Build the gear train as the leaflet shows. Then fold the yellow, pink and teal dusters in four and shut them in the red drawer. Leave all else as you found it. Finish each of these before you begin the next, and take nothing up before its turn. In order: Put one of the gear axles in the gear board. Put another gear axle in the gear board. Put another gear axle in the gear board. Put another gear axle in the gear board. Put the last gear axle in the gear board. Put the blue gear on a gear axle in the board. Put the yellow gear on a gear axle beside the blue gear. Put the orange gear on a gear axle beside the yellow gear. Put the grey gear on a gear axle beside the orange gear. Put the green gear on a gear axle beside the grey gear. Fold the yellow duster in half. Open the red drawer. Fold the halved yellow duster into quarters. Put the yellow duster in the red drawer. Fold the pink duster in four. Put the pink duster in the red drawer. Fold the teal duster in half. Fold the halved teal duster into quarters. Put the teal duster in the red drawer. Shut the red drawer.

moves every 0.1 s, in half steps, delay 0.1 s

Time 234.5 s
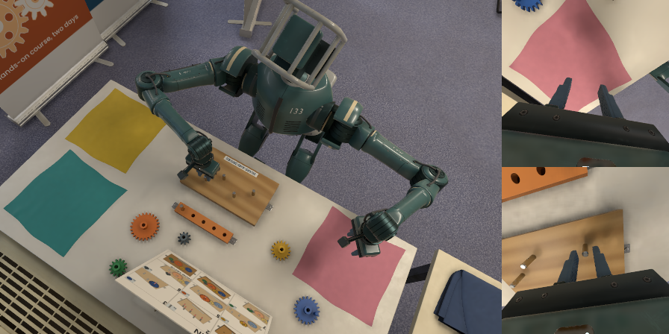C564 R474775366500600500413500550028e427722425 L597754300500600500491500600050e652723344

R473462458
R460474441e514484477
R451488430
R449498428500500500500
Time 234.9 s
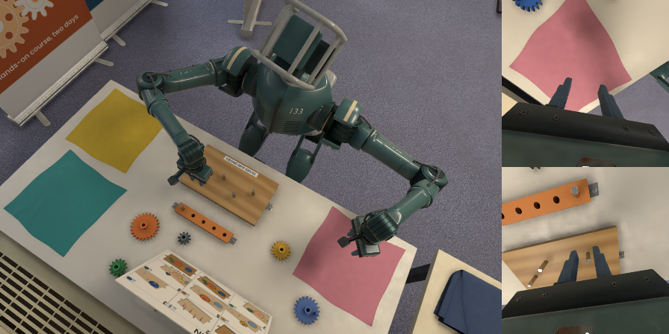C564 R467767356500600500413500550028e429718421 L597754300500600500491500600050e652724344

R451506430
R457510436
R466516449
R475520462
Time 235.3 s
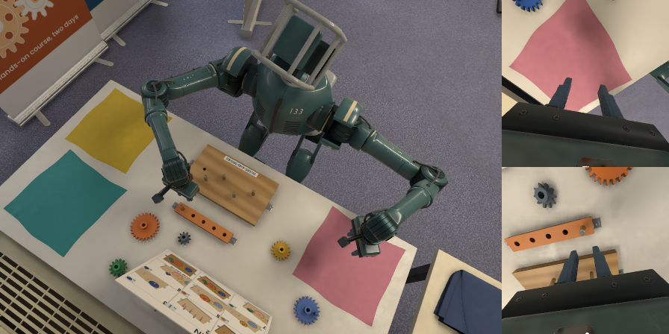C564 R458769342500600501413500550028e433719413 L597754300500600500491500600050e652724343

R484524475
R489526483
R495528492
R498530496
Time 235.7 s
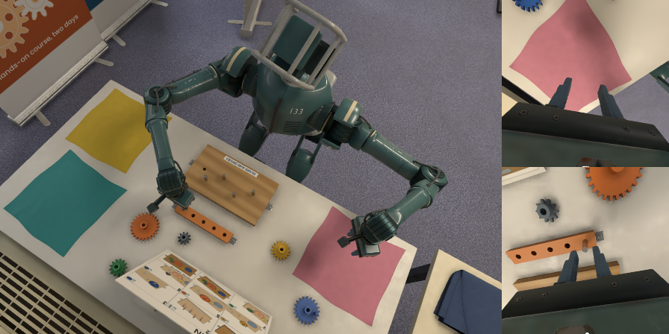C564 R455773336500600500413500550028e435721409 L597754300500600500491500600050e652724343

R500532500
R500528500
R500520500
R500514500
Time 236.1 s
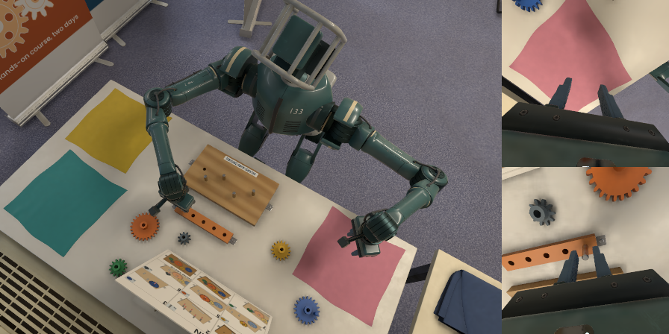C564 R455779336500600500413500550028e435724409 L597754300500600500491500600050e652724343

R500508500
hold
hold
R500500500500500500472
